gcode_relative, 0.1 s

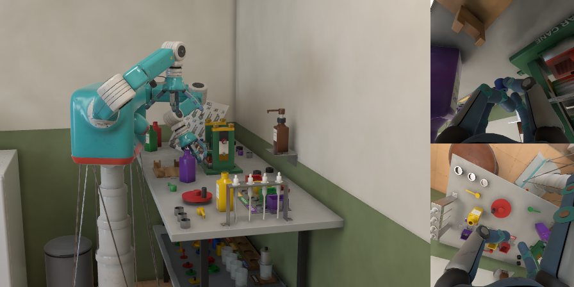R 309 -352 348, -1 0 -100, 9 100 0, 27, tips 0 7 113, 99 0 106, 0 47 123, -97 0 107. L 370 66 76, 52 -10 -85, -22 94 -24, 12, tips 0 11 123, -15 0 95, 0 -15 125, -29 0 123. Base. Camera 512 -2303 646, -3 98 -21, 100 3 0

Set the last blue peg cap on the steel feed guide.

T1 G91 G1 X0.0 Y0.0 Z0.0 A0.0 B0.0 C0.0 S27.5
T2 G91 G1 X5.5 Y-10.8 Z12.9 A-8.1 B0.5 C3.4 S0.0
